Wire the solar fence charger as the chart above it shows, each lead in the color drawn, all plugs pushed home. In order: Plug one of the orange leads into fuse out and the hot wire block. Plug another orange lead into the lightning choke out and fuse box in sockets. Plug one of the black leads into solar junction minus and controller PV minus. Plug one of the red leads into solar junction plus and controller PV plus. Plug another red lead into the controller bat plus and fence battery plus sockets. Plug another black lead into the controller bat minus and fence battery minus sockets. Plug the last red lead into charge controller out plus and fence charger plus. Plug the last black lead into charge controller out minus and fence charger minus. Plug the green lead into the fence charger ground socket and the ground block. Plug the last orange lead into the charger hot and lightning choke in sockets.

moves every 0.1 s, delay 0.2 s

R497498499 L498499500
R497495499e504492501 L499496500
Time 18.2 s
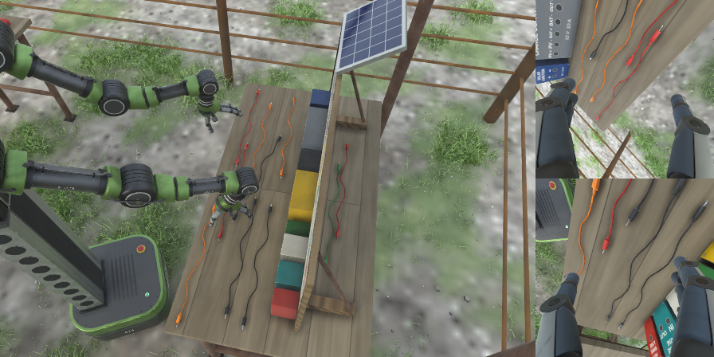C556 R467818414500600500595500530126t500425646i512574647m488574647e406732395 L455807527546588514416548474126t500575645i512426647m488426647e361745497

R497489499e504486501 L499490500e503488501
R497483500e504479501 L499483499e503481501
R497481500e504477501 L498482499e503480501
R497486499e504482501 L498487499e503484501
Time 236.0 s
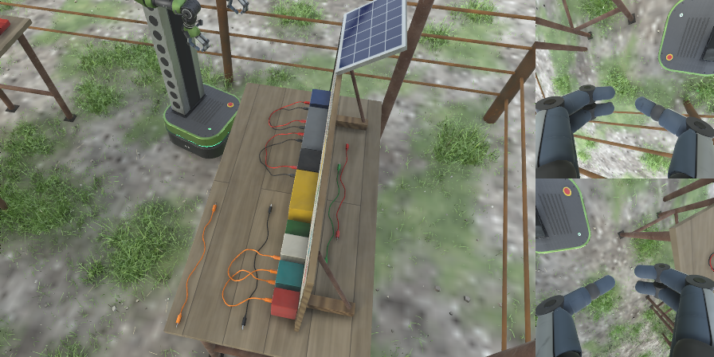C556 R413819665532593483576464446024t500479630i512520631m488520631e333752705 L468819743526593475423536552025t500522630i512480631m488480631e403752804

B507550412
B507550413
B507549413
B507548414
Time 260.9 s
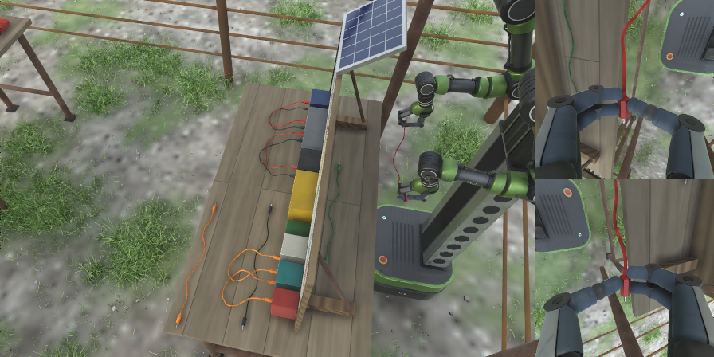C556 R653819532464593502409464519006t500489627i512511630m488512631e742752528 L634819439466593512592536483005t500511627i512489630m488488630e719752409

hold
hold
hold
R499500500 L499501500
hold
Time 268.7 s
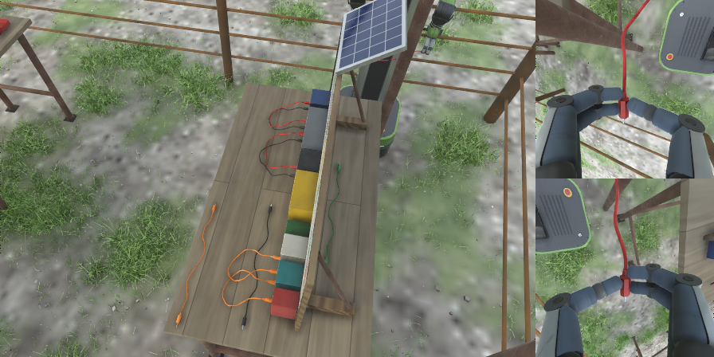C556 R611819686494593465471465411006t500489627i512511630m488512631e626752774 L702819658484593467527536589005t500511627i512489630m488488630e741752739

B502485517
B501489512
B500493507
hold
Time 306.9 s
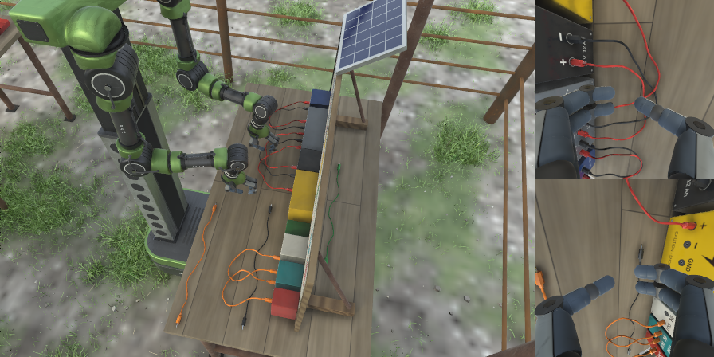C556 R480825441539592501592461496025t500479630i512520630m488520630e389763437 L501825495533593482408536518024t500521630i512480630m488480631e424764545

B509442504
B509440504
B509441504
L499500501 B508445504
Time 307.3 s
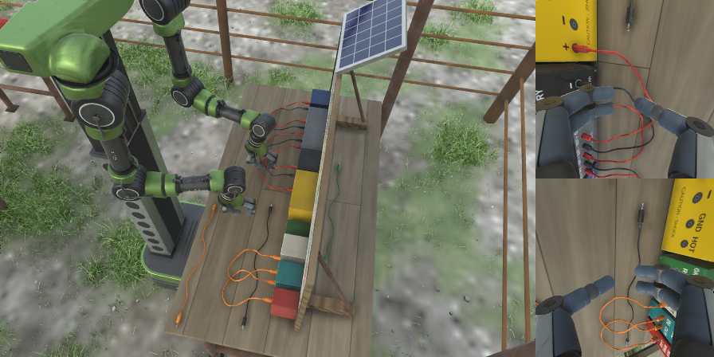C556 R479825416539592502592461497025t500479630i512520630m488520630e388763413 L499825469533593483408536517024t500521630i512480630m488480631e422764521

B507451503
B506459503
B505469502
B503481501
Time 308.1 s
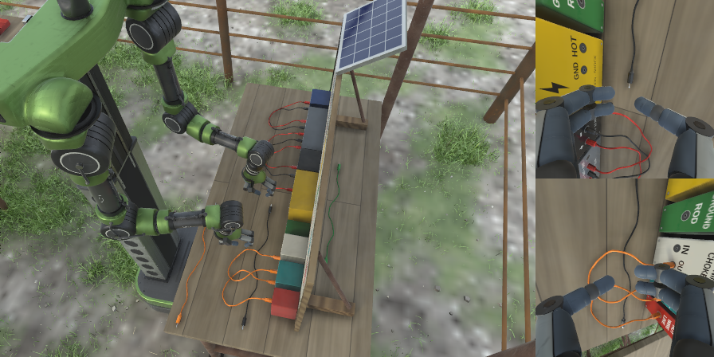C556 R479825394539592502592461498025t500479630i512520630m488520630e387763386 L498826447533593483408536516024t500521630i512480630m488480631e419764495

L499499498
hold
hold
hold
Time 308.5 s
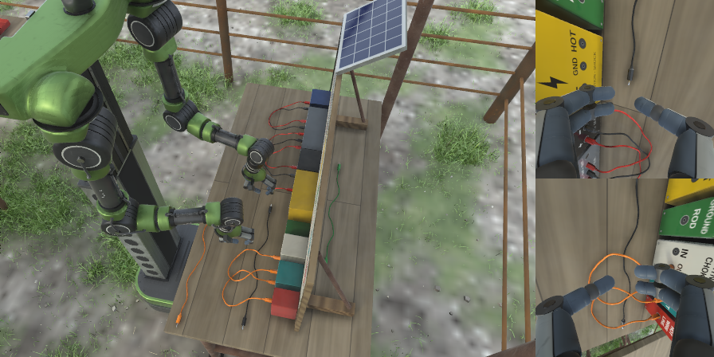C556 R479825394539592502592461498025t500479630i512520630m488520630e387763387 L498825448533593483408536516024t500521630i512480630m488480631e420764495

hold
hold
R500503509501500501500 L508516498503500505500
R501507515502500502500 L516532494507500510500
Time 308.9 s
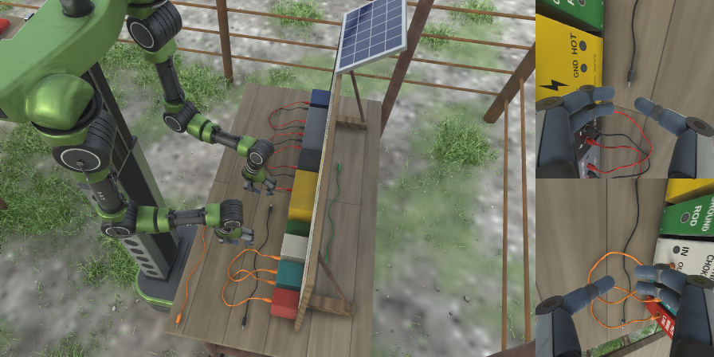C556 R479825394539592502592461498025t500479630i512520630m488520630e387763386 L498825447533593483408536516024t500521630i512480630m488480631e420764495

R502509517503500503500 L519536492508501512500
R503508515 L515528494507501510500
R501505510 L509517497504500506500
L503508499502500503500
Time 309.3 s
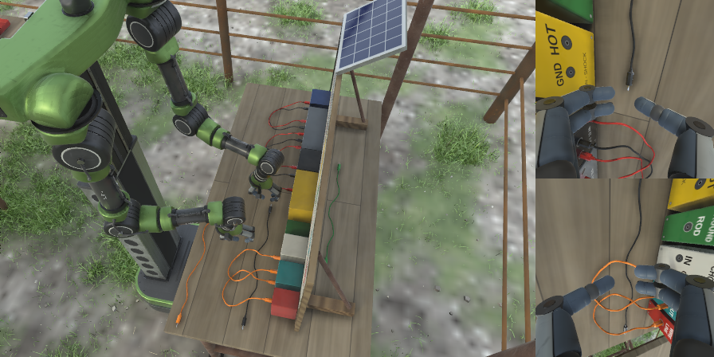C556 R479828399536593504593464497025t500479630i512520630m488520630e390764386 L503836446522597490405523519024t500521630i512480630m488480631e433762488

hold
hold
hold
R500500500
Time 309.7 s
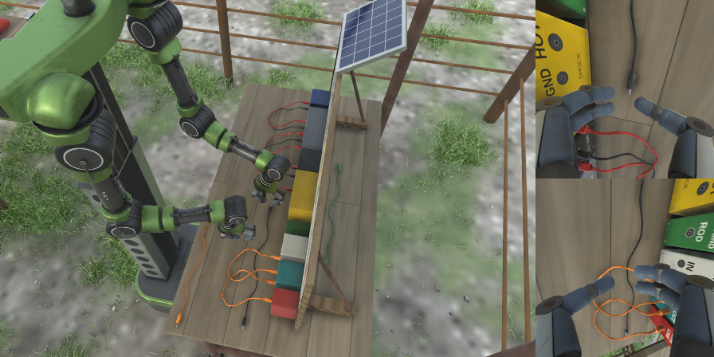C556 R479828401536593504593464497025t500479630i512520630m488520630e390764386 L504838445519598492404520519024t500521630i512480630m488480631e436762486

hold
L500500500
hold
L498501500
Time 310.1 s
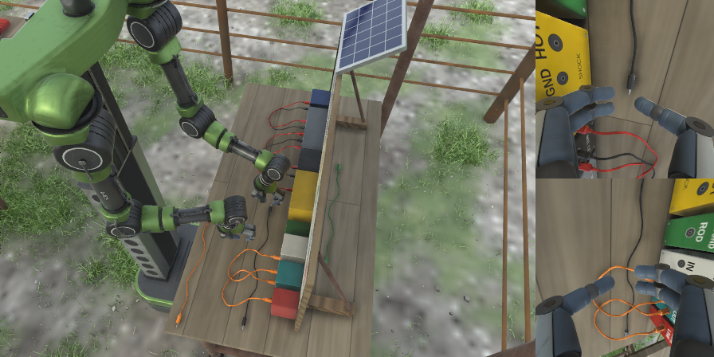C556 R479829400536593505593464497025t500479630i512520630m488520630e390764386 L505839445519598492404520519024t500521630i512480630m488480631e436762486

L497512497502499503500
L496525493504499507500
L497533490505498508500
L497533491504499508500
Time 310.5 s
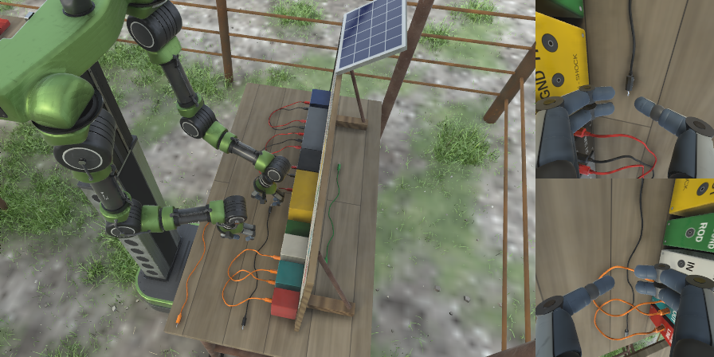C556 R479828401536593505593464497025t500479630i512520630m488520630e390764386 L504843444516599494403517519024t500521630i512480630m488480631e439761484

L497527494503499505500
L497521497
L498515500
L498510501
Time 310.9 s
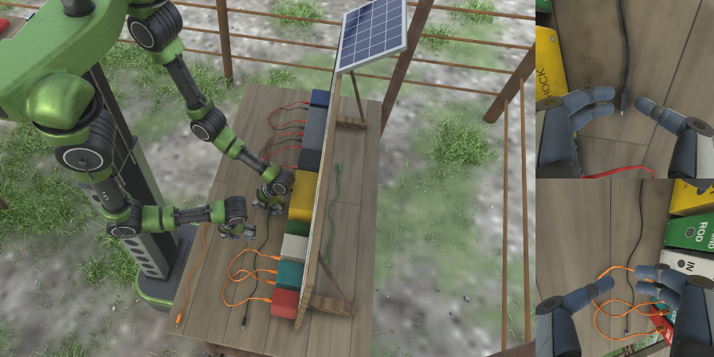C556 R479829400536593505593464497025t500479630i512520630m488520630e390764386 L503853442508600499402508518024t500521630i512480630m488480631e449757478

L499506501
L500505501500500500500t500502502
hold
Lt500504503
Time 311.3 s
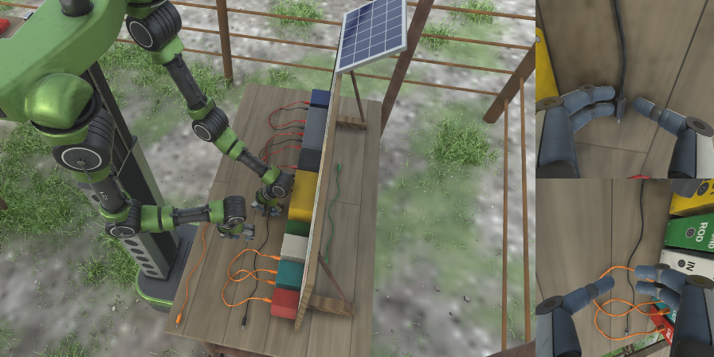C556 R479828400536593505593464497025t500479630i512520630m488520630e390763386 L503855442508600499402508518022t500519627i512480630m488480631e450756477

Lt500504504
Lt500504504
Lt500504504
L499505501t500500503i500503500m500503500
L495505502500499501500t500500501i500502499m500502499
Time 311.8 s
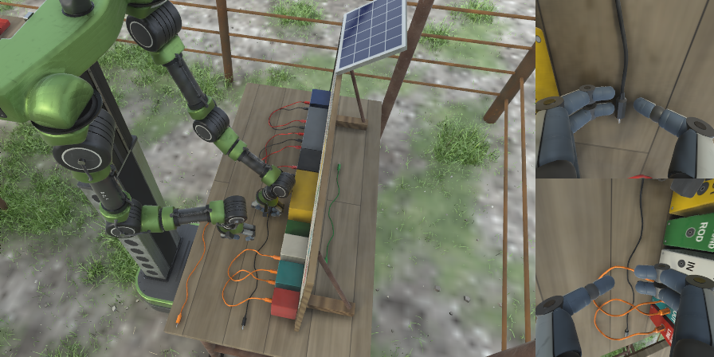C556 R479829400536593505593464497025t500479630i512520630m488520630e390764386 L503855442507600499402507518023t500520628i512480630m488480631e451756477

L491505504500499502500t500497499i500504498m500504498
L490504504500498502500t500494498i500506497m500507497
L490502504500499502500t500495499i500506498
L492501503t500498501
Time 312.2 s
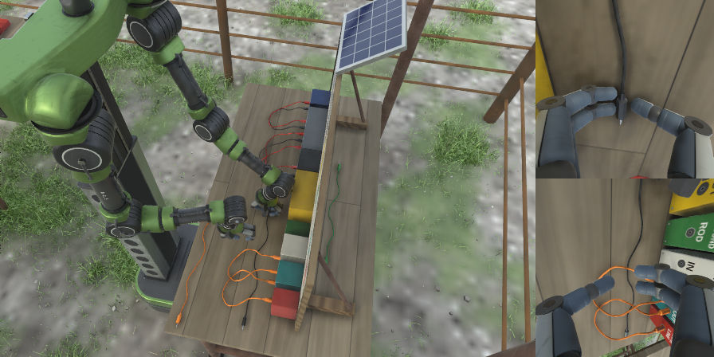C556 R479829400536593505593464497025t500479630i512520630m488520630e390764386 L501856442505600499402505516011t500513625i512485628m488485628e450756477

Lt500503503i500500501m500500501
Lt500503504i500499502m500500502
L497501502t500504504
hold
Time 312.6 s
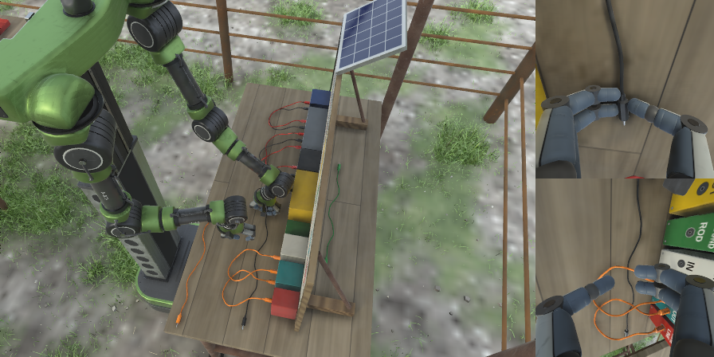C556 R479828400536593505593464497025t500479630i512520630m488520630e390764386 L500855443504600499401505516009t500512626i512486629m488486629e449757478

hold
Lt500503502i500501500m500501500
Lt500499500i500503499m500504499
Lt500495498i500507497m500507497
Lt500493496i500508496m500509496
Lt500493497
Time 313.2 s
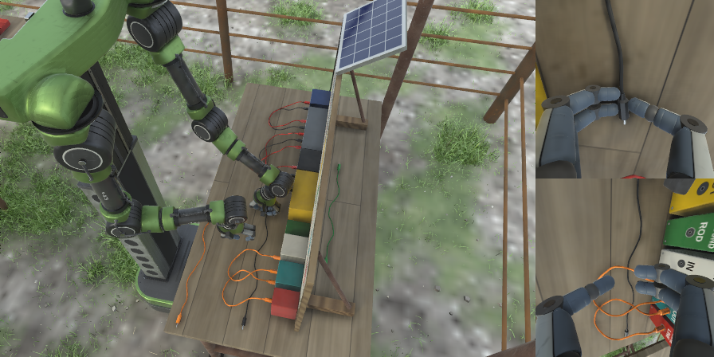C556 R479829400536593505593464497025t500479630i512520630m488520630e390764386 L500855443504600499401504516008t500512626i512487629m488487629e449757478

Lt500493497i500507497m500508497
hold
hold
L499495501
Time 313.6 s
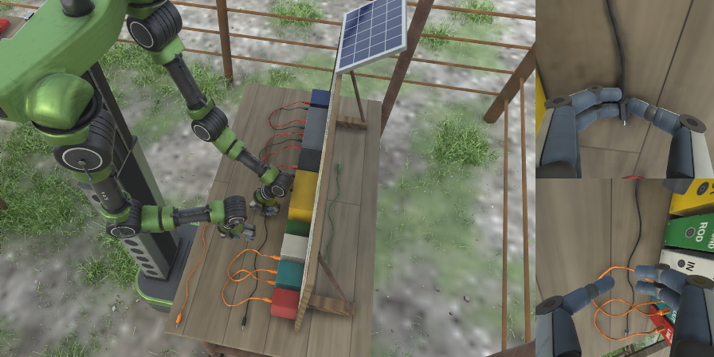C556 R479829400536593505593464497025t500479630i512520630m488520630e390764386 L499856443504600499401505516006t500511626i512488629m488488629e449757478

L499488501
L499480501t500494497m500507497
L499475501i500506498
L498475501t500494498
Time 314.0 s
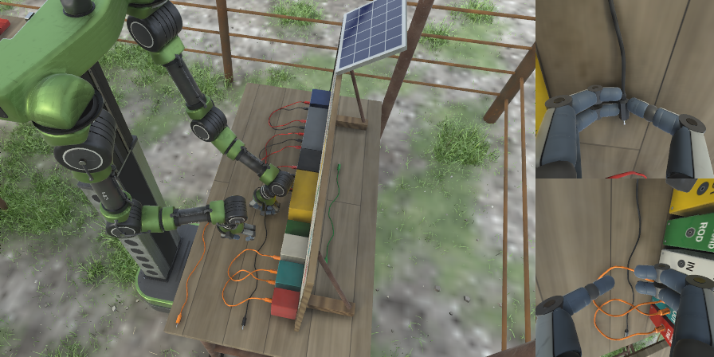C556 R479829400536593505593464497025t500479630i512520630m488520630e390764386 L499852443504600499401504516006t500511626i512488629m488488630e447758479

L498479501
L499486500
L499492500
L500496500
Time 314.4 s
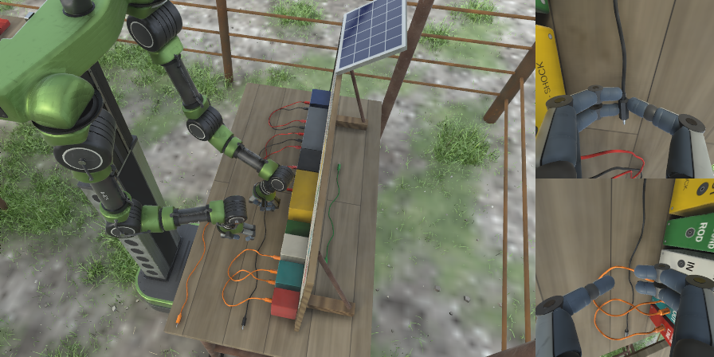C556 R479828400536593505593464497025t500479630i512520630m488520630e390764386 L499845443504600499401504516006t500511627i512488630m488488630e443759481

Lm500508497
hold
hold
R500501504500500501500 L490500517499497498500
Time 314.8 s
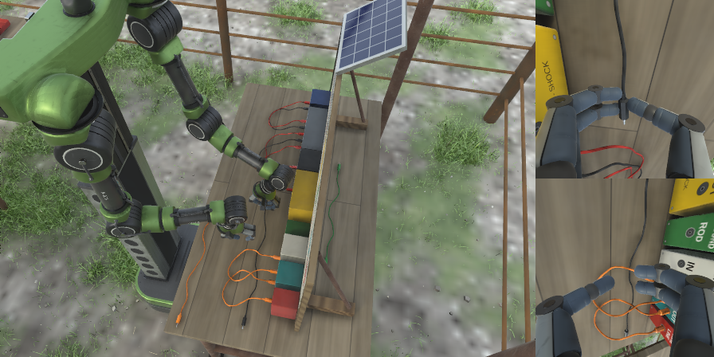C556 R479829400536593505593464497025t500479630i512520630m488520630e390764386 L499844443504600499401504516006t500511627i512488630m488488631e443759481

R501503508501499502500 L480500533498494496500
R502504512 L472500547498492495500
R501504513500500502500 L471499549497492494500
R501505513500500502500 L473500551498493495500
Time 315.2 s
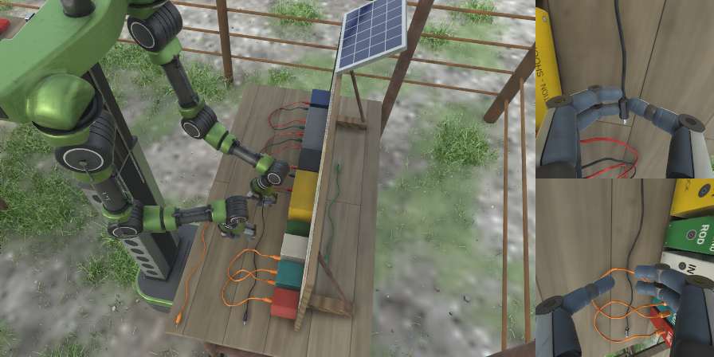C556 R480830403534594506594466497025t500479630i512520630m488520630e392764386 L493844454509600497401509510006t500511627i512488630m488488631e433762488

R502505512500500503500 L477501551498494495500
R503505512501500503500 L484500552499495496500
R503505512500500503500 L489500553500497496500
R503505511500500502500 L495499554502498497500
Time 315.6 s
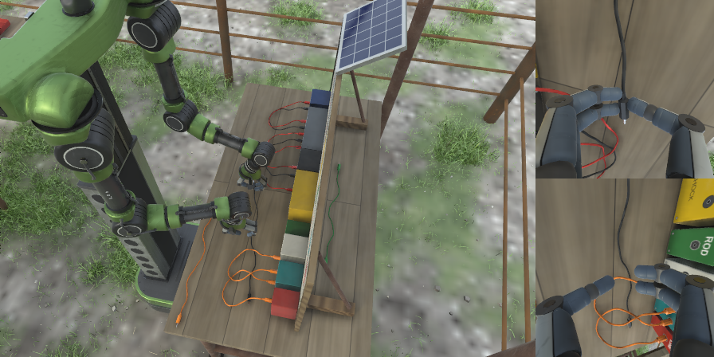C556 R481832407531595505595469497025t500479630i512520630m488520630e395764387 L485844472514599495401515502006t500511627i512488630m488488631e416764496

R502505512500500502500 L498500554
R502504512501500502500 L501499555503500498500
R502505512501500503500 L501500555503500499500
R503504511 L502500555503500499500
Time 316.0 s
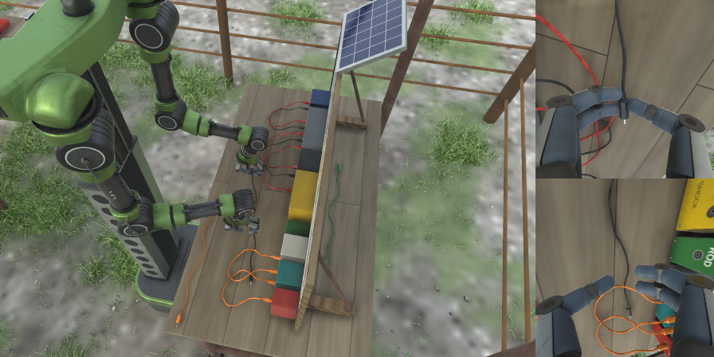C556 R481833411529596505596471497025t500479630i512520630m488520630e399764388 L485844488517599497401517501006t500511627i512488630m488488631e410763496

R502505511500500503500 L503500555503500500500
R502505511 L503499555503500502500
R502505512500499502500 L503499555503500503500
R502505512501499502500 L503499555503500504500
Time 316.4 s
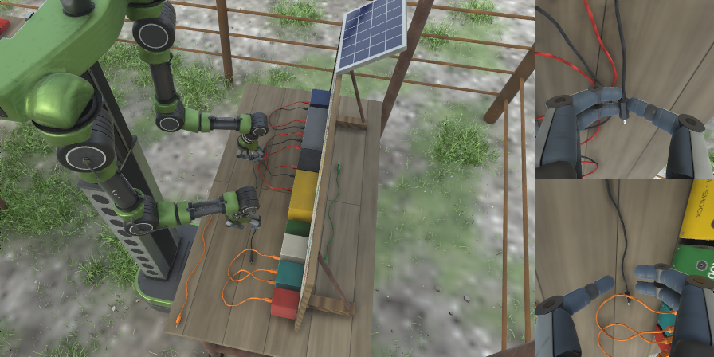C556 R482835415526597506597475497025t500479630i512520630m488520630e403764389 L485844508517599499401517502006t500511627i512488630m488488631e411764494

R502505512501500503500 L504500555503500504500
R502504512 L503500555503500504500
R502504511500500502500 L503499552503500504500
R501504509500500502500 L502499534503500502500
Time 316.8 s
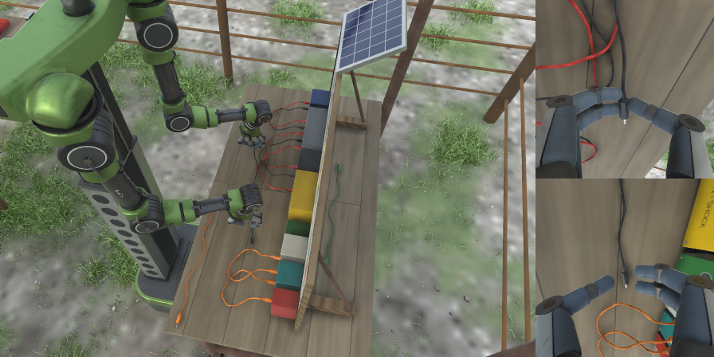C556 R484837419523597506597477497025t500479630i512520630m488520630e407763390 L486844527512599501401512502006t500511627i512488630m488488631e419764496

R501503507 L501499514503500500500
R500502504 L499499499
L499498495502500499500
R499500500 L499499496
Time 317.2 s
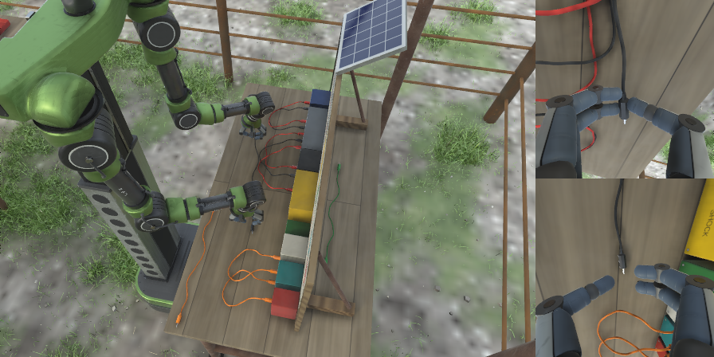C556 R484839423521598506598479497025t500479630i512520630m488520630e409763391 L486844535511599504401511502006t500511627i512488630m488488631e422764497

hold
hold
hold
hold
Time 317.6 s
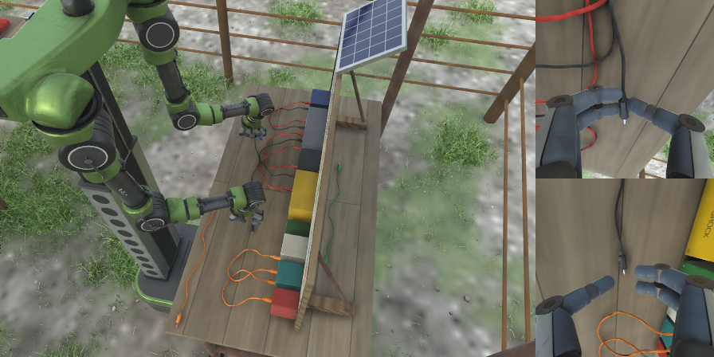C556 R484839423521598506598479497025t500479630i512520630m488520630e409763391 L486844534511599504401511502006t500511627i512488630m488488631e421764497

hold
hold
R502512502499500506500
R505525506497500511500
R507533508496500514500
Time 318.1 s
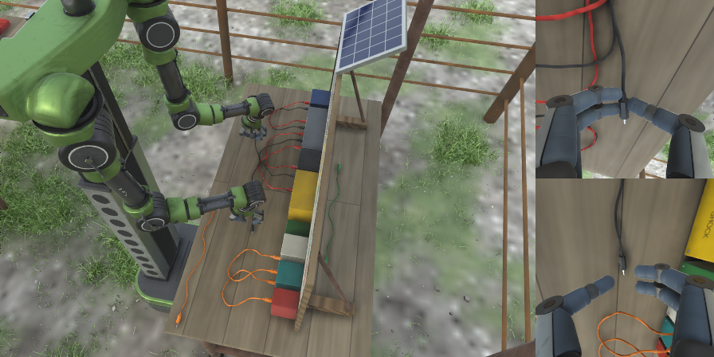C556 R484840423519598506598481497025t500479630i512520630m488520630e411763392 L486844534511599504401511502006t500511627i512488630m488488631e421764497

R506533507496500512500
R503527505497500508500
R500520502
R498514500
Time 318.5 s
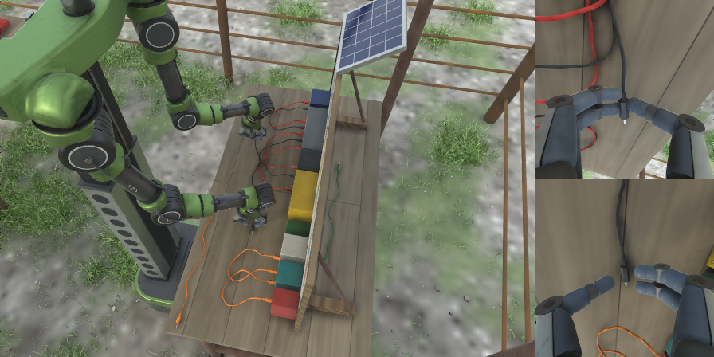C556 R486850425506600501600494498025t500479630i512520630m488520630e427758398 L486844534511599504401511502006t500511627i512488630m488488631e421764497

R497510499500500500500 L498498499500500499500
R498506499
R499505499
hold
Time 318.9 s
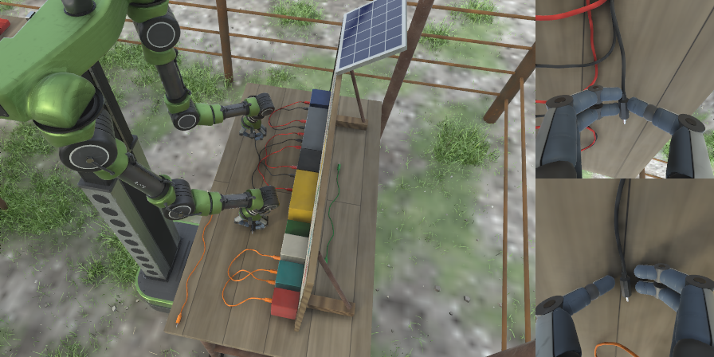C556 R486855426504600500600496498024t500480628i512520630m488520630e430757399 L486844534512599504401512502006t500511627i512488630m488488631e421764497

hold
Rt500498503
Rt500498503
Rt500497504
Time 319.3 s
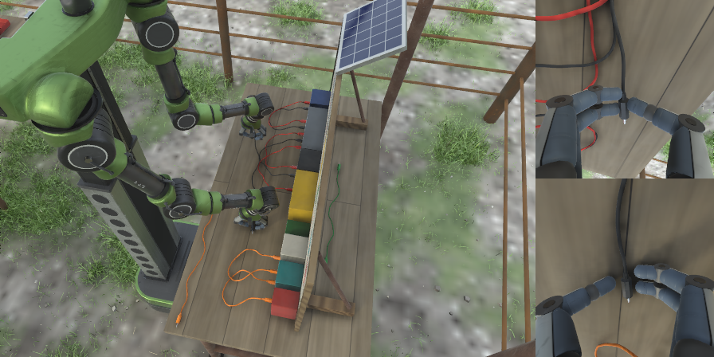C556 R486855426503600500600497498023t500480628i512520630m488520630e431757399 L486844534512599504401512502006t500511627i512488630m488488631e421764497

Rt500501503i500496500m500496500
Rt500503502i500495500m500495500
hold
Rt500503501i500495500m500495500
Rt500503501i500495500m500495500
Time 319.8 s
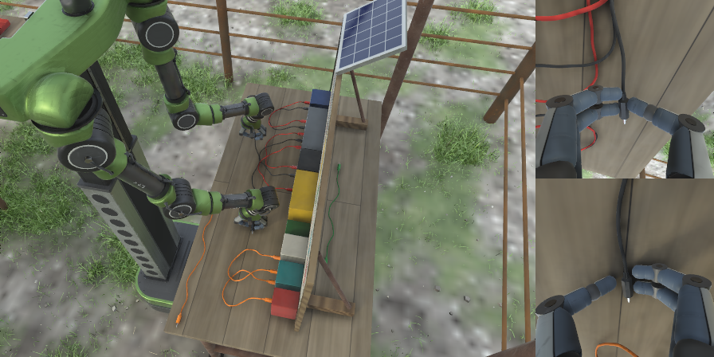C556 R486855426503600500600497498016t500483628i512516630m488516630e431757399 L486844535512599504401512502006t500511627i512488630m488488631e421764497

Rt500503502i500495500m500495500
Ri500495500m500495500
Rt500497502i500495500m500500501
Ri500495500m500501500
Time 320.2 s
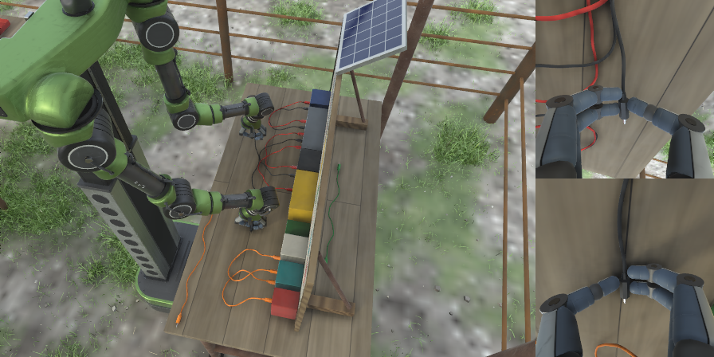C556 R486855426503600500600497498009t500486628i512511631m488512631e431757399 L486844534512599504401512502006t500511627i512488630m488488631e421764497

Rt500501501i500498499m500498499
Rt500506498i500496497m500494497
Rt500510495i500494495m500491495
Rt500511495i500493495m500491495
